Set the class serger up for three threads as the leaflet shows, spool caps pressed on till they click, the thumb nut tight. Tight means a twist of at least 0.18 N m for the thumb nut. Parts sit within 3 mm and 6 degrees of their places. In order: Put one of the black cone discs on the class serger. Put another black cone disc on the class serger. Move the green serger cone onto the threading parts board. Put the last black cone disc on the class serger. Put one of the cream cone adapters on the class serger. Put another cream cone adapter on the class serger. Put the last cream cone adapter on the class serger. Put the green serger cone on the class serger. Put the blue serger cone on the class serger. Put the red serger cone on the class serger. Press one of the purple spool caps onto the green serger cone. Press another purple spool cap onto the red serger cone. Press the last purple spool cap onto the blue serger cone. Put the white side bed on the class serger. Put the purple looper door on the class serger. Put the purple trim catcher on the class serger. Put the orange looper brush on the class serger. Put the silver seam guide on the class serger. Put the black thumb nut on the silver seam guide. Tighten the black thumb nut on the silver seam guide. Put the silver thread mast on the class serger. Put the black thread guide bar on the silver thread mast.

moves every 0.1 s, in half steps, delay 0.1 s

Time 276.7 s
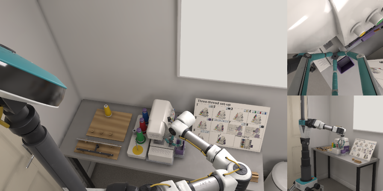C550 R506851449474596513596524510019t500484698i514508699m485508698e568770359

R496500499476588514500t500510497m517492494
R496500499487548507500
Ri486491495
hold
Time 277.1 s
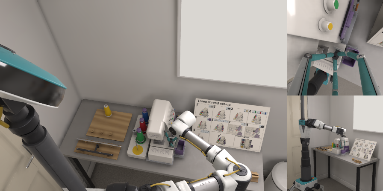C550 R506851449473596513584530455017t500488697i514508698m486509699e568771359

hold
hold
R498496499t500505499i486493495m514491495
R498492499501492498500t500499501i494497498m506495498
R500486497512456494500t500492502i502502500m498500500
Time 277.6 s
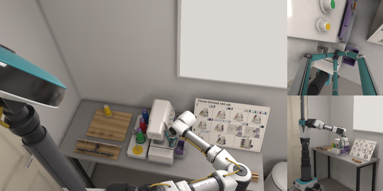C550 R507851449473595513583530453017t500488697i514507699m486509699e568771358

R500482497523416488500t500490502i505504501m495503500
R500484497532384482500t500490502i505504501m495503500e504486498
R500490497536370481500t500496501e504486498
R500496497536366481500i501501500m499501500
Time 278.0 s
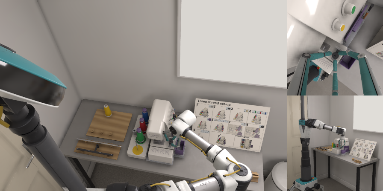C550 R507849449474596513595528489030t500478699i518511699m481511699e568770358

R498496499536366481500t500501500
R497496497536366481500
R497498497535366482500
R497498497535366482500
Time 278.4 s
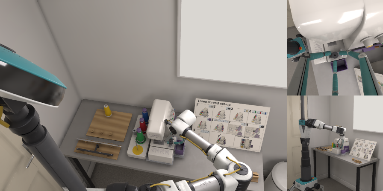C550 R507849449474596513577512563032t500478700i519512699m480512699e568769358

R498498499535366482500
R498498499538366482500e503492497
R498498499538366482500
R498496499536366481500
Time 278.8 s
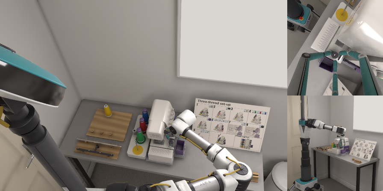C550 R507849449474596513512490599032t500478700i519512699m480512699e568768359

R497496497536364481500
R497496497536364481500
R497498497536364481500
R497498497536366481500e504492495
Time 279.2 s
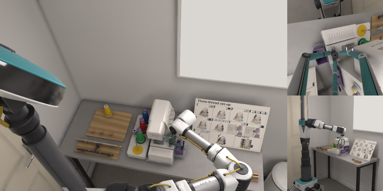C550 R507849449474596513439473574032t500478700i519512699m480512699e568768359

R497500497536366481500
R497504500538366482500
R494510501535372482500
R494512501526408487500
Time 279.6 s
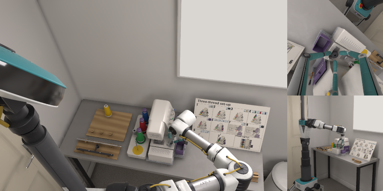C550 R507849449474596513404473505032t500478700i519512699m480512699e569767359

R493512499
R496508499505482497500
hold
hold
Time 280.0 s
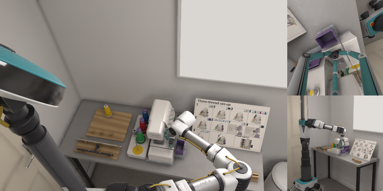C550 R506851449474596514409480464032t500478700i519512699m480512699e568768359

hold
R497498497499508502500t500503500i498498500m502499500
R497498497495518503500t500505500i496497500m504498500
R497498497491532505500t500505500m504498500
